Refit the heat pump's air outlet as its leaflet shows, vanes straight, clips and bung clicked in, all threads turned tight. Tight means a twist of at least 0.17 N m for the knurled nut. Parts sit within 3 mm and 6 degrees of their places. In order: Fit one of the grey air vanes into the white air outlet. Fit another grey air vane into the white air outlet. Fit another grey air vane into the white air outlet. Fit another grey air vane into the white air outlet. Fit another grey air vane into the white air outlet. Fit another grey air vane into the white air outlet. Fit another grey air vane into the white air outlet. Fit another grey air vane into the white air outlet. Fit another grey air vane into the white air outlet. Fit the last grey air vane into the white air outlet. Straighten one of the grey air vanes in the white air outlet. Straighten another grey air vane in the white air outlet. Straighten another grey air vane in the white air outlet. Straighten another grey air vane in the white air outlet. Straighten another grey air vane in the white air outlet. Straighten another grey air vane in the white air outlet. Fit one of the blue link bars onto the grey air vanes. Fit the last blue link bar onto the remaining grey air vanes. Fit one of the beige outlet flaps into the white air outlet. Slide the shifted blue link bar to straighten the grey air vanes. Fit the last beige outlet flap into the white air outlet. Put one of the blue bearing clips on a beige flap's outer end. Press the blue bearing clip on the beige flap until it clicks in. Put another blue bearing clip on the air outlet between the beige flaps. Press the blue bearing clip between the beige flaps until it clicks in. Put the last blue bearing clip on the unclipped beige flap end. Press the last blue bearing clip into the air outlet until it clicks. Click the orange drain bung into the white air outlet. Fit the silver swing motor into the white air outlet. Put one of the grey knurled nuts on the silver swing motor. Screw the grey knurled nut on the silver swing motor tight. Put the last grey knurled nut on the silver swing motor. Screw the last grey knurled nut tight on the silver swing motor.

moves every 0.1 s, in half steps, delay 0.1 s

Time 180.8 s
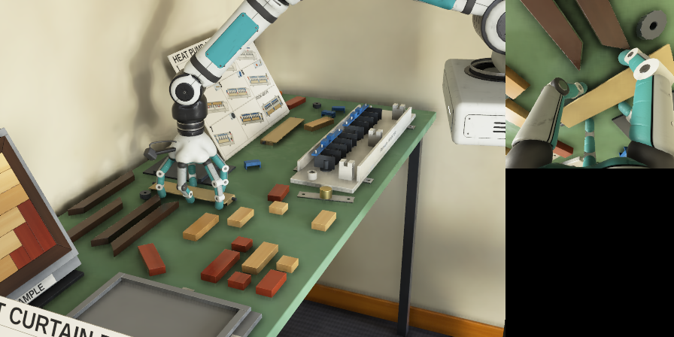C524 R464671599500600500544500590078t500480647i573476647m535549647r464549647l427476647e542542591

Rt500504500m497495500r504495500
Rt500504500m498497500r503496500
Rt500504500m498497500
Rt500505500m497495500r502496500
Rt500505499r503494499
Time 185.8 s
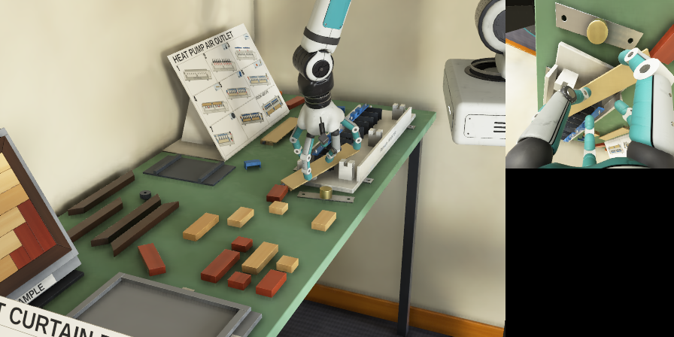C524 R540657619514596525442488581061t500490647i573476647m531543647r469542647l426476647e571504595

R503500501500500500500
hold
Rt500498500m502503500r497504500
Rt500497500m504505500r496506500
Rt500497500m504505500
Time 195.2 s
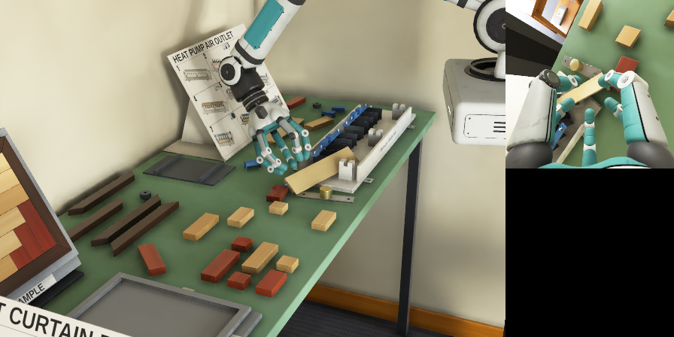C524 R519659614548576456457564563052t500466647i533489647m520527647r480528646l467489647e551535615

R508512493503500501500t500510500i490503500m494491500r506492500l510503500
R511516491503500501500t500511500i489504500m493490500r507491500l511504500
R515518489503500501500t500511500i489504500m493490500r507490500l511504500
R513518490t500511500i489504500m493490500r507490500l511504500
R511514491t500505500i494502500m496495500r505493500l506502500
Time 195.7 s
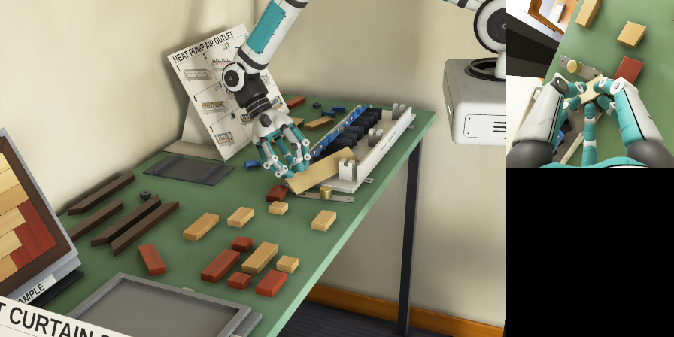C524 R522663612548577457457563565024t500480647i520494647m512516647r488517647l480493647e551535614

R509510492t500505500i494502499m496496499l506502499
Rt500502499i496501498m497496497r502497498l504501498
Rt500507496i490504494m493490493r506492494l510504494
Rt500511493i484506489m489484488r510486489l516506489
Rt500513491i480508486m487482485r512483486l519508486
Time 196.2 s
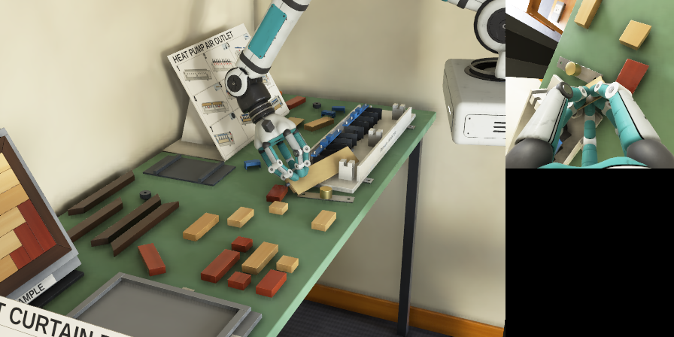C524 R523665611548577457457563565008t500489644i511495645m506510645r493510645l489494645e550536614

Rt500506497i490505494m493489493r507491494l510505494
Rt500498501i499502500m499498499r501499500l500502500
Ri501502500m500498499r501500500l499503500
hold
Ri500503499
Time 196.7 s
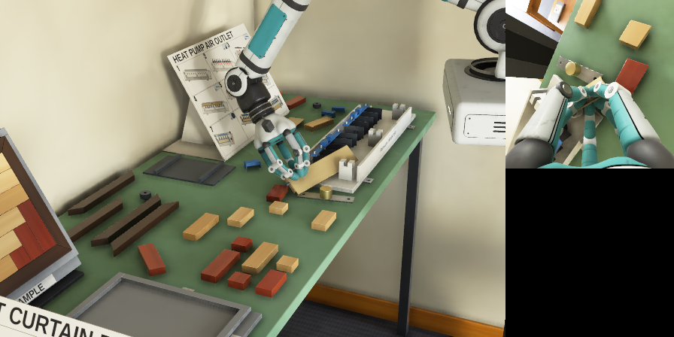C524 R523665611548577457457563565010t500488645i512494645m507511646r493511646l488494645e550536614

hold
Rr501498499
hold
Ri498502499l501502499
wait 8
R503490501
R503480501
R500458500
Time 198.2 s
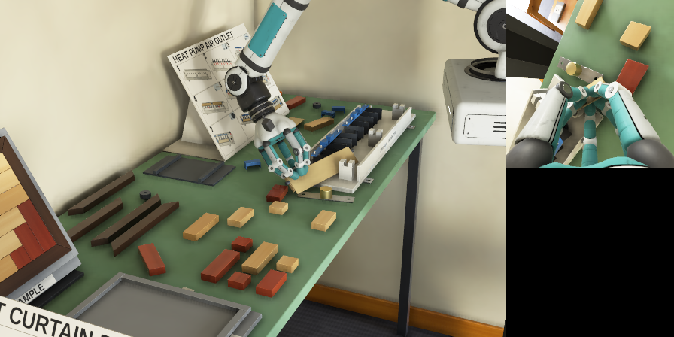C524 R523664611548577457457563565010t500488645i512494645m507511646r493511646l488495645e551535614

R496438500500502500500
R483436498502510503500
R465450495503518505500
R440470490502530508500
R420488488502538508500
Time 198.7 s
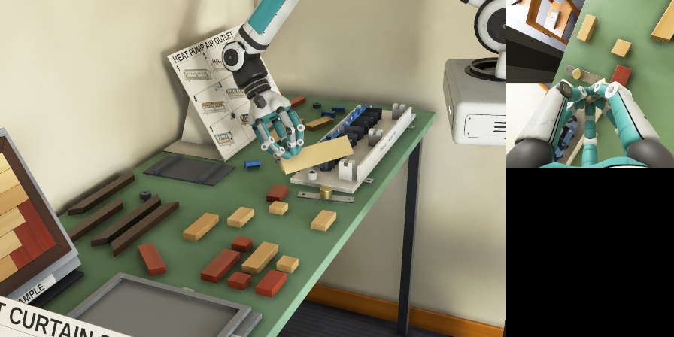C524 R517651610541579454461560570010t500488645i512494645m507511646r493512646l488495645e555527612

R413496487500544509500
R410498487499546510500
R408500488496548509500
R407500486493548508500
R407500486491546508500
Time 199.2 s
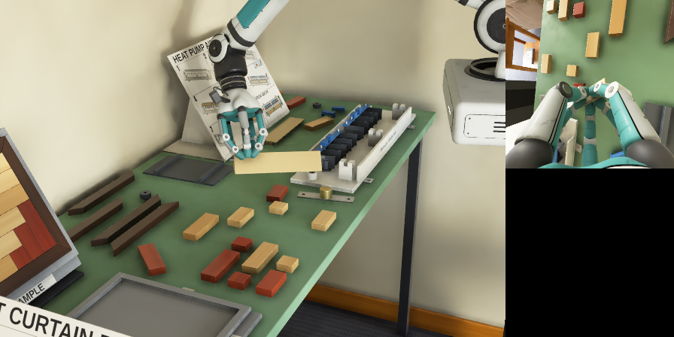C524 R489650605510580441491559580010t500488645i512494645m507511646r493512646l488495645e552531613

R407502486488546507500
R410516487485544506500
R417530487484540504500
R437550490486530503500
R459560493490520503500
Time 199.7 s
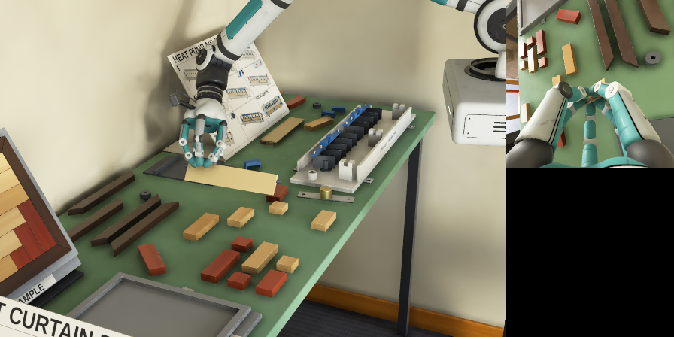C524 R465656602485572433517569571010t500488645i512494645m507511646r493512646l488495645e547545614

R482550496495512503500
R495528498
R502510499
hold
hold
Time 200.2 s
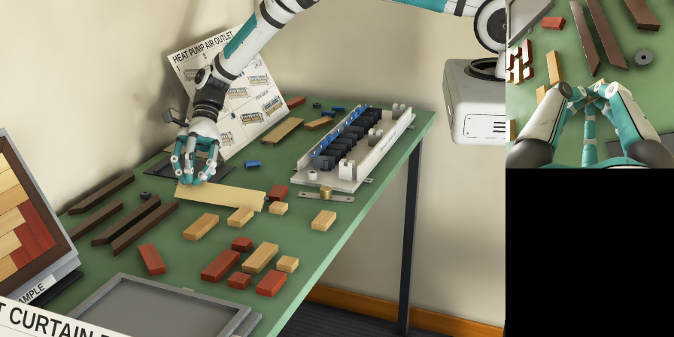C524 R462664601481571432519571568010t500488645i512494645m507511646r493512646l488495645e545551615

hold
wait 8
R503502501
R503504501
R503506501
R500508500
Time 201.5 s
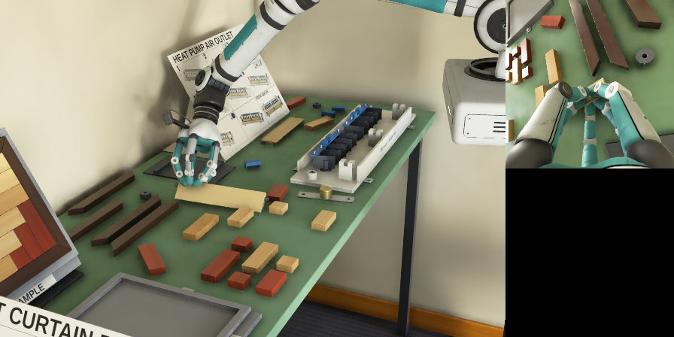C524 R462665601481571432519571568010t500488645i512494645m507511646r493512646l488495645e545552615

R500510500
R503508501
R503506501l501502500
R503504501
hold
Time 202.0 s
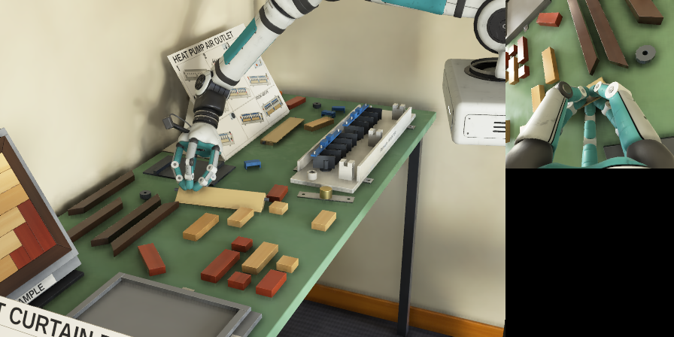C524 R462667601481571432519571568010t500488645i512494645m507511646r493511646l488495645e544554615

hold
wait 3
Rt500498500i500502499m500498499r500499499l499502499
Rt500492501i507500500m504504500r496505500l493500500
Rt500487502i513498502m508510501r492510501l487498502
Rt500487501i514497502m509511501r492510501l486497502
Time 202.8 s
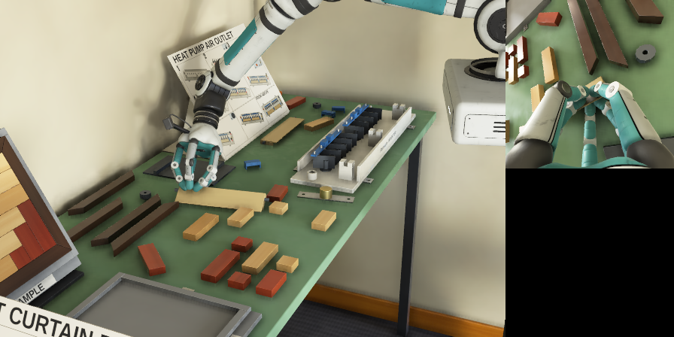C524 R462667601481571432519571568017t500483646i514494645m509513646r491514645l485494645e544554615

Rm507509501
Rm503504500
hold
hold
hold
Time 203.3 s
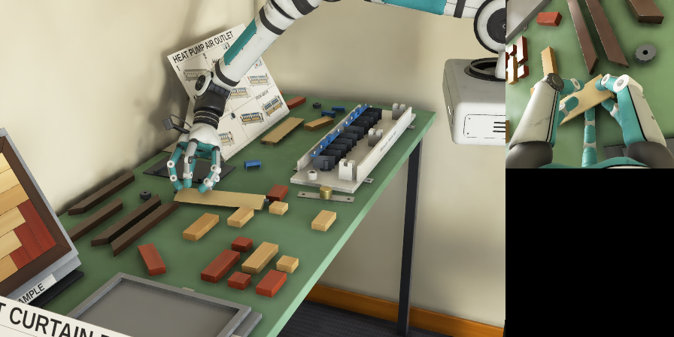C524 R462667601481571432519571568039t500472646i526492647m516522646r484522646l473492646e544554615

hold
R503496501
R502494503
R504488507
R505484509
R505480513
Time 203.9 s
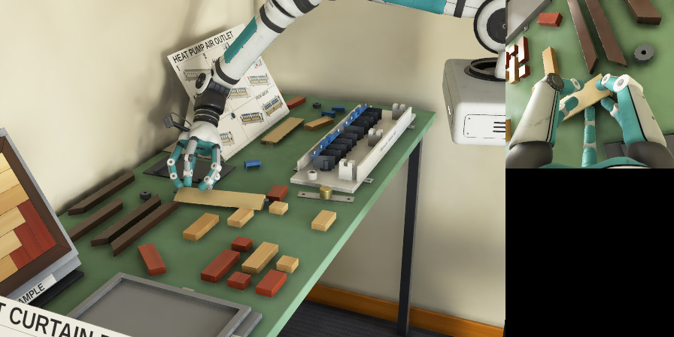C524 R463666602481571432519571568039t500472646i527491647m516522646r484522646l473491646e545553616

R506476515
R506474515
R506476515
R506478515
R505478513
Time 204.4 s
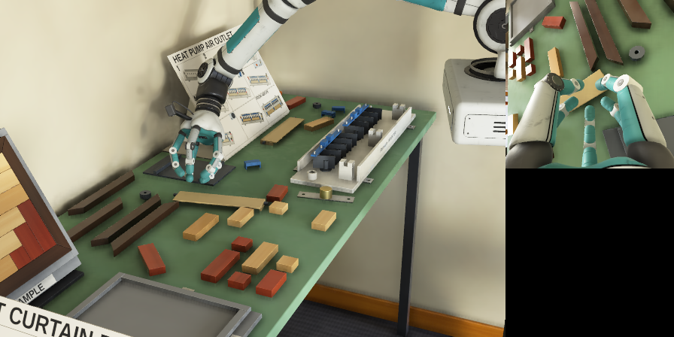C524 R464660606481571432519571568039t500472646i527491647m516522646r484522646l473491646e546549617

R505484509
R504488507
R503492505
hold
hold
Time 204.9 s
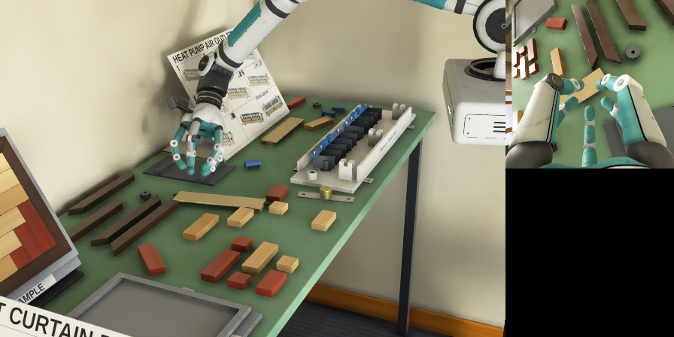C524 R464657608481571432519571568039t500472646i527491647m516522646r484522646l473491646e548547618

R502496499
R504488500
R509478504503498501500
R527466515508492507500
R550460527516482512500
R578470545528470517500
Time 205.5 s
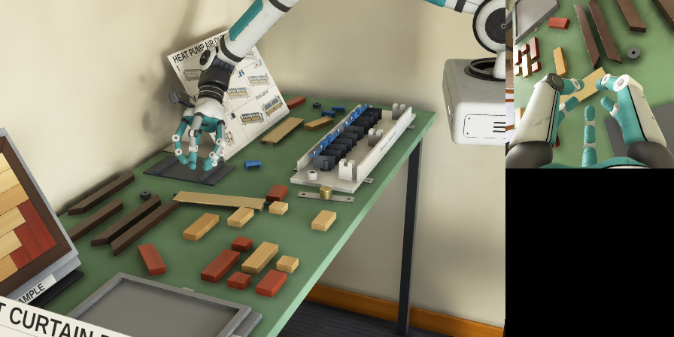C524 R468652610481573434514568572039t500472646i527491647m516522646r484522646l473491646e551538618

R601486558535462522500
R613494567538456522500
R616496568539450520500
R618498567539448517500
R619498568540448514500
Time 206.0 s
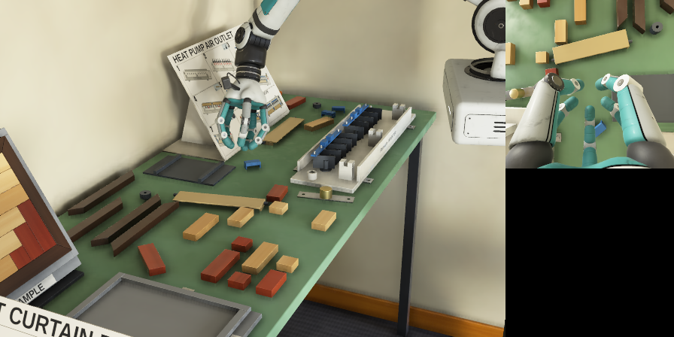C524 R496650627487588455472541587039t500472646i527491647m516522646r484522646l473491646e565518619

R619498568538446511500
R618498567538444506500
R616498568536444503500
R616498568535444501500
R609498563533446497500
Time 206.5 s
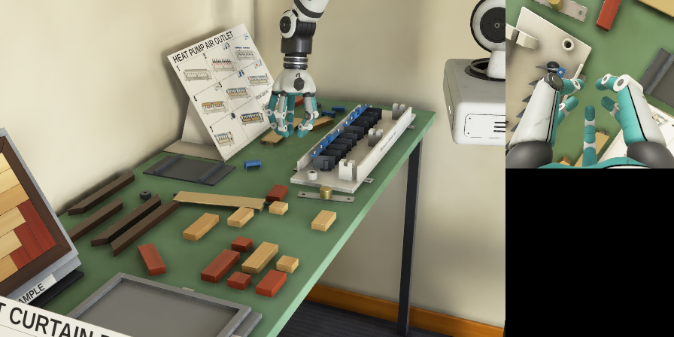C524 R524650644494598479433511573039t500472646i527491647m516522646r484522646l473491646e577508619

R597500553528452496500
R568504540520466495500
R541510523513480495500
R518514511
R506514503
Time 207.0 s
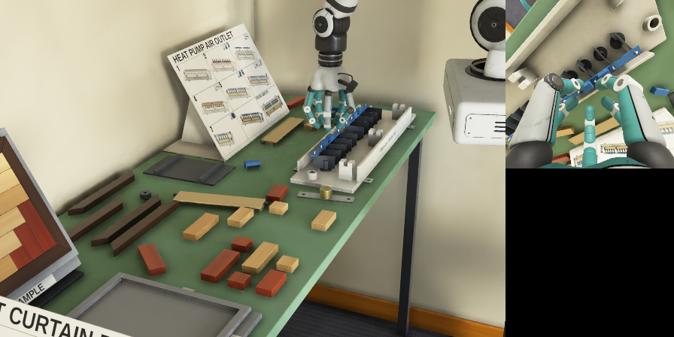C524 R546651657500600500410500544039t500472646i527491647m516522646r484522646l473491646e586503620

hold
hold
hold
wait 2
R502500499
hold
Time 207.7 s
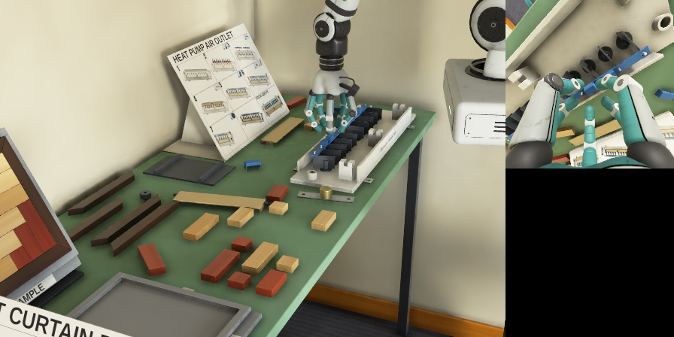C524 R546653657500600500410500544039t500472646i527491647m516522646r484522646l473491646e585503621

hold
hold
Rt500506500i511496499m498497500r502497500l489496500
Ri511496500l488496500
Ri512496500l488496500
Ri514495501l486495501
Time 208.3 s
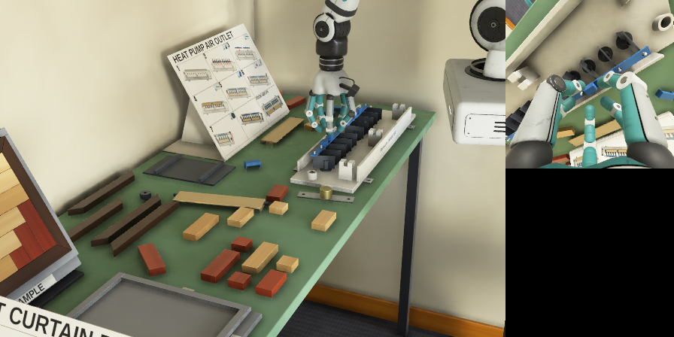C524 R546653657500600500410500544033t500477646i535488646m515520646r486520647l464488647e585503621

Ri514495500l486495500
Ri514496500l486496500
hold
hold
Rl498499500
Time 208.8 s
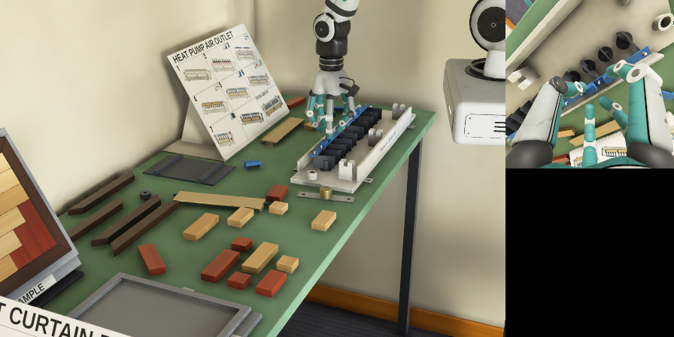C524 R546653657500600500410500544031t500478646i553483647m514520646r486520646l447483647e585503621

hold
hold
R499500498501498502500
R498504497
R500510496500498500500
R501516497500498500500
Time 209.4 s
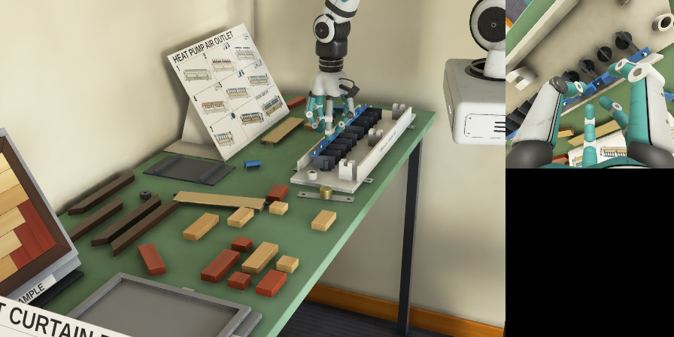C524 R546654657500600500410500543031t500478646i554483647m514520646r486520646l446482647e584504621

R502518499
R502518499
R502514499
R502508499
hold
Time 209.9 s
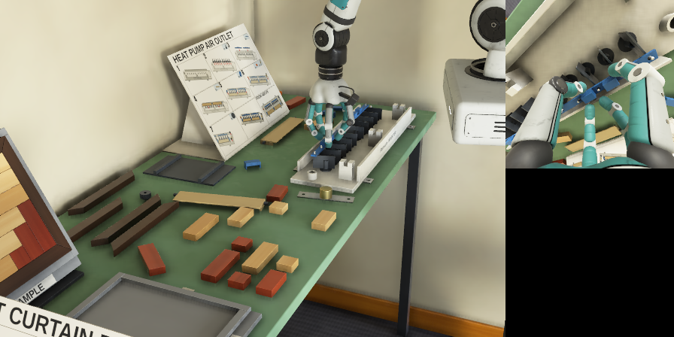C524 R546659657500600500410500543031t500478646i554483647m514520646r486520646l446482647e582506623

R503500501
hold
hold
Rt500504500m498498500r502498500
hold
Rt500504500m498498500r501498500
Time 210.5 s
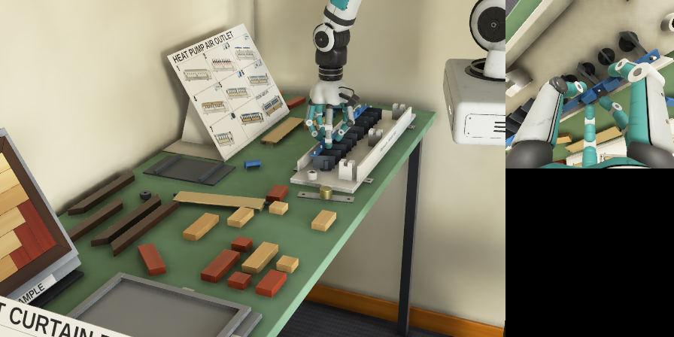C524 R546659657500600500410500543028t500480646i554483647m513519646r487519646l446482647e582507623

Rt500504500m499497500r501497500
Rt500504500m499497500r501497500
Rt500504500m499497500r502498500
Rt500504500m498498500r502498500
Rt500504500m498498500r502498500
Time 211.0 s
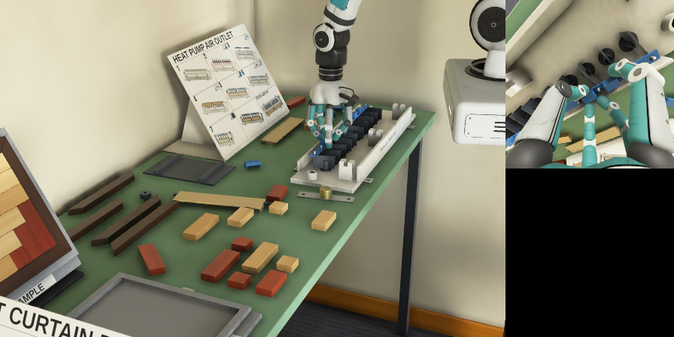C524 R546659657500600500410500543019t500486646i554483647m512515646r489515647l446482647e582507623

Rt500504500m498498500r502498500
Rt500505499r501498500
Rt500505499r501497500
Rt500505499m499497500
Rt500505499m499497500
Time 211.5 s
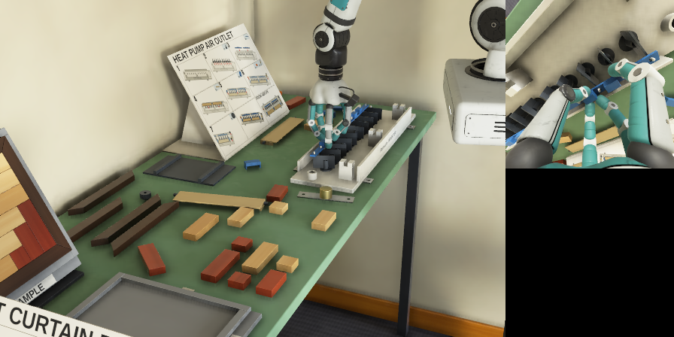C524 R546659657500600500410500543016t500489648i554483647m511515648r489515648l446482647e582507623

Rr500497500
R503500501t500507498r500496500
R504500503
R506500506
R504502507
R504502507
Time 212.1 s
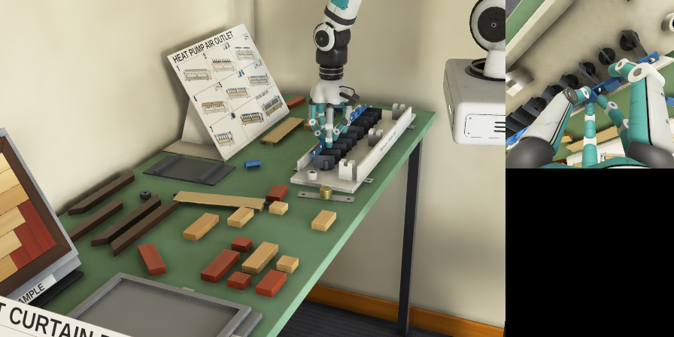C524 R546659658500600500410500543016t500490649i554483647m511516649r489516649l446482647e582507623

hold
hold
hold
Rt500496500m502502500r498502500
hold
Rm502502500r498502500
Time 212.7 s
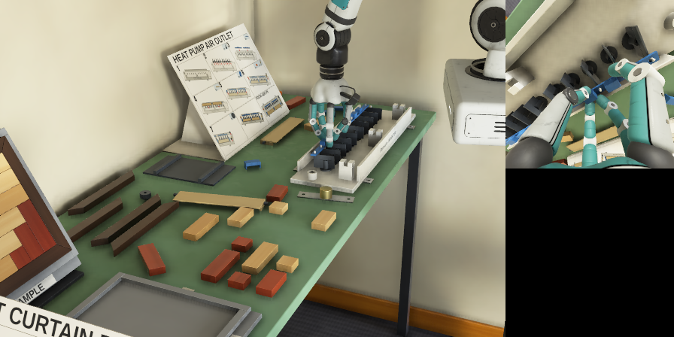C524 R546659658500600500410500543019t500488649i554483647m511516649r489516649l446482647e582507624

Rt500496500r499502500
Rt500496500m501502500r498502500
Rt500496500m502502500r498502500
Rt500496500m502502500r498502500
Rt500496500m502502500r498502500
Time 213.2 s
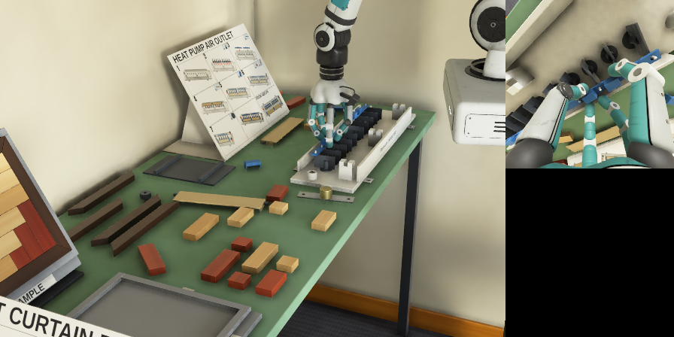C524 R546659658500600500410500543027t500482649i554483647m514519649r486519649l446482647e582507624

Rr498502500
Rt500496500r498502500
hold
Rt500498499m500501499r500501499
Rt500494498i483505501m502503498r499503497l518506501
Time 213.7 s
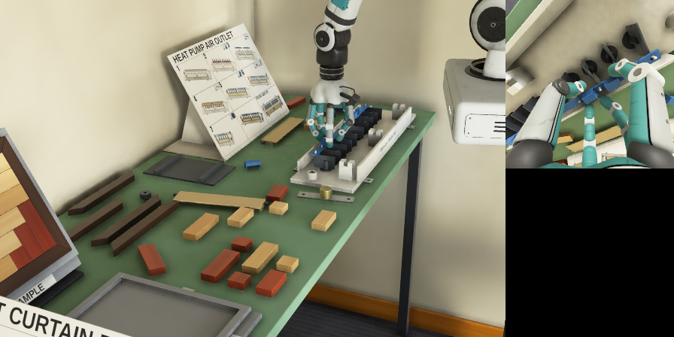C524 R546659658500600500410500543035t500477649i554483647m515521649r484521649l446482647e582507624

R502490499t500490498i478507500m504506498r497505498l523507500
R499478494500502500500t500488499i484505500m506508499r494508499l516505500
R485462478500512500500t500488500i496501499m507510500r493509500l504501499
R467452461500522500500t500489500i505498499m507510500r493510500l495498499
R446462436500534500500t500489500i509497500m507510500r493510500l491497500
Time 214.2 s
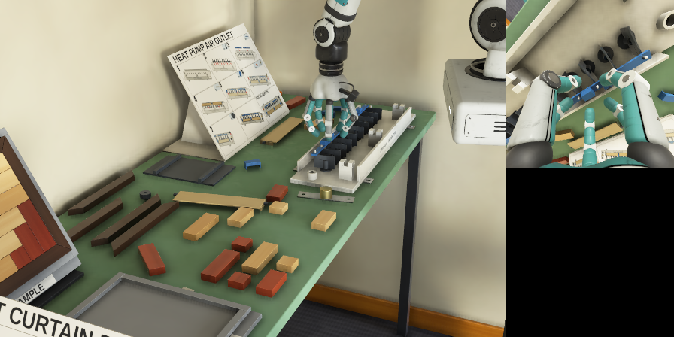C524 R545655656500600500411500546055t500464647i536488647m520528647r479528647l464488647e584504621

R428480417500546500500t500492500i508497500m506508500r494508500l492498500
R419492406500552500500
R415496403500554500500m502502500
R414498401498556501500
R416500400499556503500
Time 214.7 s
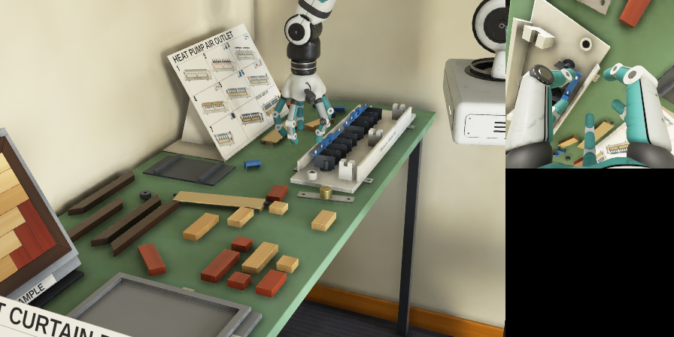C524 R524649632501600501442500581080t500452647i545485647m528539647r472539647l455486647e575503605

R416500400499556503500
R414500401498554501500
R414500401498554501500
R415504403498556501500
R420520407499554503500
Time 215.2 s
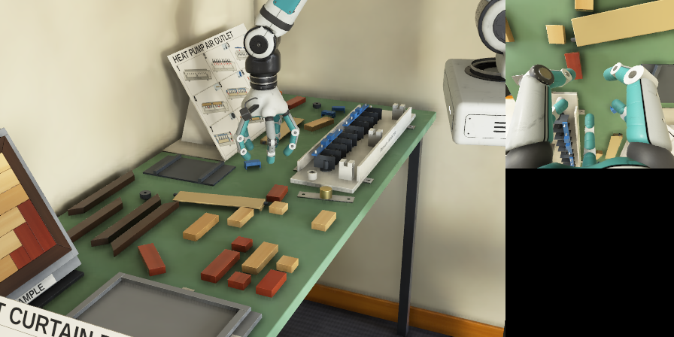C524 R500650605501600501490499599080t500452647i545485647m528539647r471539647l455486647e563510592

R427538415499548503500
R443554436498536501500
R463562459498524501500
R485548481499512503500
R497526495499504503500
